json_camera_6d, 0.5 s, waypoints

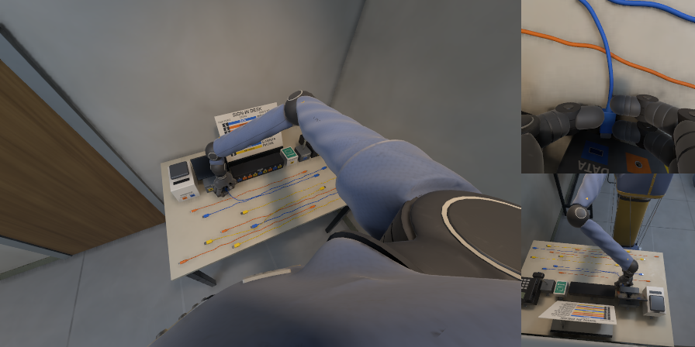R -211 111 1098, 1 56 83, -79 51 -33, 6, tips 0 -16 157, 15 11 158, -15 15 159. Base. Camera 939, 0 -61 -79
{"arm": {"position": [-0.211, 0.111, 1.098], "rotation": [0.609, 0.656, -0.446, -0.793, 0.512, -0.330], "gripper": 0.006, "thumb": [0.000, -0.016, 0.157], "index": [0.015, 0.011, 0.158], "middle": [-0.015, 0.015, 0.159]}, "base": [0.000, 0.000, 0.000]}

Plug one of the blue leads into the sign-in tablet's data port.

{"arm": {"position": [-0.209, 0.113, 1.099], "rotation": [0.609, 0.656, -0.446, -0.793, 0.514, -0.327], "gripper": 0.000, "thumb": [0.000, -0.001, 0.147], "index": [0.015, 0.000, 0.152], "middle": [-0.015, 0.003, 0.153]}, "base": [0.000, 0.000, -0.001]}
